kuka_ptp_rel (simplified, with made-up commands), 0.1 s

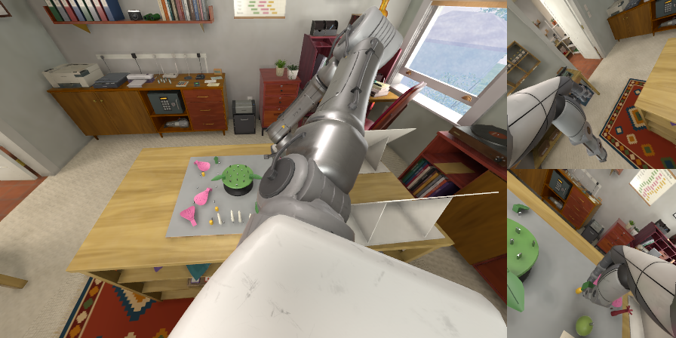R joints 44 117 -100 120 -162 41 -54, 256 -684 114, 0 -9 -100, 55 -83 7, 3, tips 16 37 134, 17 64 135, 7 48 68, -11 47 60. L joints 78 65 -45 129 73 -99 76, 587 191 483, 0 0 -100, -100 0 0, 104, tips 9 10 133, 25 -112 135, 6 -113 135, -11 -113 131. Torso joints 837. Base. Head -65 45. Camera 89 -75 698, 30 -64 -71, -90 -43 0

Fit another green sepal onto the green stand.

R: PTP_REL {A1 0.11, A2 -0.10, A3 0.93, A4 0.39, A5 -1.20, A6 -0.76, A7 -2.43}
R: GRIP(0.0)
R: SET_thumb({thumb_x 0.0, thumb_y 0.0, thumb_z 1.0})
